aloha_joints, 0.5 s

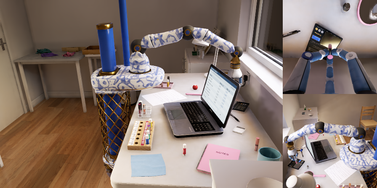R joints 1 70 -13 49 14 62 -72, 685 -73 107, 0 -1 -100, 50 87 -1, 9, tips 0 -12 145, 11 7 146, -11 6 146. Torso joints 574. Base. Camera 307 -1600 695, -14 92 -37, 99 13 -5
[0.019, 1.217, -0.233, 0.862, 0.241, 1.083, -1.262, 0.06, 0.000, -0.012, 0.145, 0.011, 0.007, 0.146, -0.011, 0.006, 0.146, 0.574, 0.000, 0.000, 0.000]

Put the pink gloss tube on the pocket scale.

[0.023, 1.261, -0.226, 0.845, 0.241, 1.053, -1.260, 0.00, 0.000, -0.006, 0.143, 0.002, 0.003, 0.142, -0.002, 0.002, 0.142, 0.574, 0.000, 0.000, 0.000]
